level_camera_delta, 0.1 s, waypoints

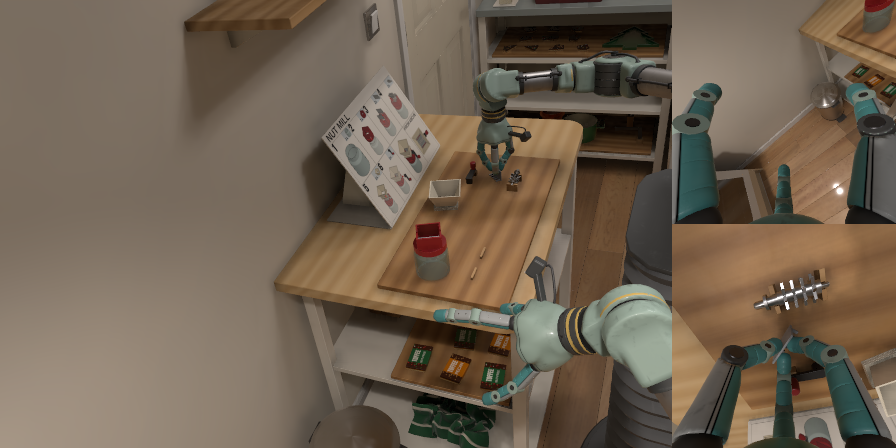R 265 939 1454, 0 100 0, -95 0 -30, 9, tips 0 -11 147, 11 7 147, -12 7 147. L 86 704 637, -69 52 50, 63 9 77, 142, tips 0 82 147, 71 -41 147, -71 -41 147. Base. Camera 986, -11 58 81, 98 18 0

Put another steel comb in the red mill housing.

R500500500500500500492t500502500i496497500m504498500 L500500500 B500500500
